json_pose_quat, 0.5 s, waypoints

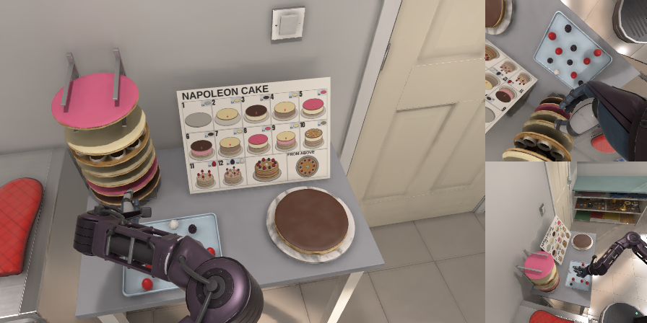R 611 -72 1031, 98 12 -17, -17 -3 -98, 19, tips 13 24 104, 20 55 106, 5 55 105, -8 34 55, -18 32 50. Base. Camera 140 -344 1721, 65 4 -76, 5 -100 -1
{"arm": {"position": [0.611, -0.072, 1.031], "rotation": [0.481, -0.576, 0.506, -0.426], "gripper": 0.019, "thumb": [0.013, 0.024, 0.104], "index": [0.020, 0.055, 0.106], "middle": [0.005, 0.055, 0.105], "ring": [-0.008, 0.034, 0.055], "little": [-0.018, 0.032, 0.050]}, "base": [0.000, 0.000, 0.000]}

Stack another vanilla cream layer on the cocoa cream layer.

{"arm": {"position": [0.671, 0.001, 1.056], "rotation": [0.512, -0.589, 0.472, -0.411], "thumb": [0.013, 0.024, 0.105], "middle": [0.005, 0.056, 0.105], "little": [-0.017, 0.032, 0.050]}}
